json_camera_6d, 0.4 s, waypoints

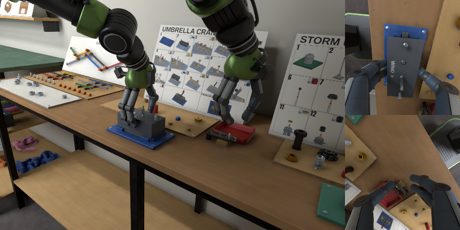R 148 1 538, -5 93 37, -94 9 -34, 31, tips 0 -25 145, 12 23 146, -12 23 146. L -88 6 651, -5 93 37, 57 -27 77, 53, tips 0 36 145, 12 -35 147, -12 -35 147. Base. Camera 302, 5 -93 -37
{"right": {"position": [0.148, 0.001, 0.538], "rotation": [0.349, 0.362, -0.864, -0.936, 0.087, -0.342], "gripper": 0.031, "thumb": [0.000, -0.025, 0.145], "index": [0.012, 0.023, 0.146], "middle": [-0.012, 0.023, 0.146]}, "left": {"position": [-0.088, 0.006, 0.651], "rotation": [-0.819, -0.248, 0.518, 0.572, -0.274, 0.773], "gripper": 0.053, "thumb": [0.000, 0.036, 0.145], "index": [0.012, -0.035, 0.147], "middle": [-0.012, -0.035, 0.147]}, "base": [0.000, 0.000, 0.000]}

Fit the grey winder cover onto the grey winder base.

{"right": {"position": [0.148, 0.001, 0.538], "rotation": [0.342, 0.365, -0.866, -0.938, 0.086, -0.335], "gripper": 0.031, "thumb": [0.000, -0.024, 0.146], "index": [0.012, 0.023, 0.146], "middle": [-0.012, 0.023, 0.147]}, "left": {"position": [-0.089, 0.007, 0.651], "rotation": [-0.819, -0.248, 0.518, 0.572, -0.275, 0.773], "gripper": 0.063, "thumb": [0.000, 0.040, 0.145], "index": [0.012, -0.039, 0.147], "middle": [-0.012, -0.038, 0.147]}, "base": [0.000, 0.000, 0.000]}
